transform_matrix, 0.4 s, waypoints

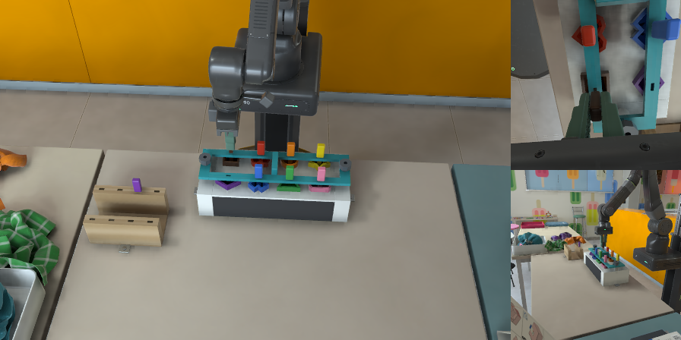R 427 -70 142, 0 0 -100, 100 5 0, 11. Base. Camera 1396 104 1125, -67 -8 -74, -11 99 0
matrix: -0.051 0.999 -0.002 0.427 0.999 0.051 0.002 -0.070 0.002 -0.002 -1.000 0.142; gripper: 0.011
base: 0.000 0.000 0.000

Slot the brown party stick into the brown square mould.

matrix: -0.051 0.999 -0.001 0.427 0.999 0.051 0.003 -0.070 0.003 0.000 -1.000 0.127; gripper: 0.008
